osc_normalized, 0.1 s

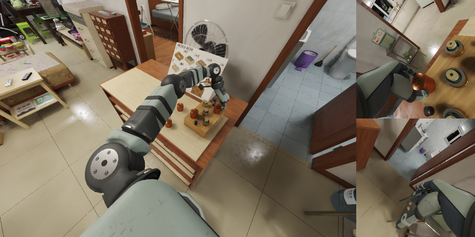R 345 -460 287, 1 0 -100, 100 -4 1, 81, tips 13 -10 103, 18 89 104, 3 90 105, -11 90 102. L 611 202 121, 1 0 -100, 9 100 0, 26, tips 13 -13 104, 13 -65 105, 5 -37 56, -8 -36 49. Base. Head 43 52. Camera 110 51 617, 45 42 -79, 68 -73 0

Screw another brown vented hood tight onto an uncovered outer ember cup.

[0.000, 0.000, 0.000, 0.000, 0.000, 0.000, -1.00, 0.000, 0.000, 0.000, 0.000, 0.000, 0.000, 0.000, 0.000, 0.000, 0.000, 0.000, 0.000, 0.000, 0.000, 0.000, 0.000, 0.000, 0.000, 0.31, 0.000, 0.008, 0.000, -0.002, -0.006, 0.001, 0.000, 0.000, 0.000, 0.000, 0.000, 0.000, 0.000, 0.000, 0.000, 0.000, 0.000]
